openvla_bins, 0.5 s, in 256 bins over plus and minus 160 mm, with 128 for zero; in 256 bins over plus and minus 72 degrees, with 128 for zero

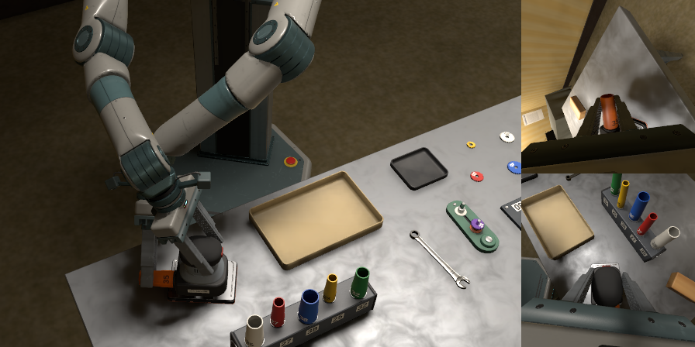R -99 159 1353, 40 66 63, -22 74 -64, 65. L -230 218 1402, -5 100 4, -1 -4 100, 30. Camera 1240, 2 -66 -75

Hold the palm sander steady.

128 128 128 128 122 121 110 129 122 138 127 135 131 3
